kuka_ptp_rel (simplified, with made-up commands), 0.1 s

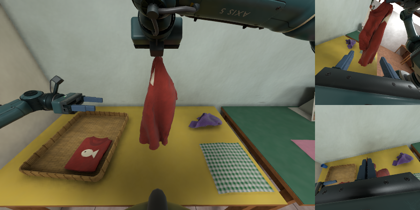R joints 125 16 -86 100 -112 92 -97, 500 2 552, 85 0 -53, 0 -100 0, 3. L joints 61 70 -61 88 161 -69 -73, 479 253 363, 12 -98 -15, -97 -15 20, 77. Torso joints 445. Base. Head 0 35. Camera 118 0 610, 82 0 -57, 0 -100 0

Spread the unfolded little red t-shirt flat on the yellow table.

R: GRIP(0.0)
L: PTP_REL {A1 3.17, A2 -1.17, A3 -3.01, A4 -0.28, A5 -0.21, A6 -0.88, A7 -1.30}
